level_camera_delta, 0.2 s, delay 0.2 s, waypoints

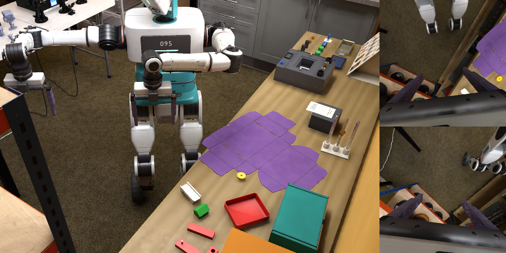R -572 873 1091, 0 100 0, 100 0 10, 128. L -112 877 1059, 0 100 0, 99 0 10, 128. Base. Camera 1064, 2 65 76, 100 -2 0

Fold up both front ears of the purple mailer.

R502500498500500500500 L502500500500500500500 B500500605
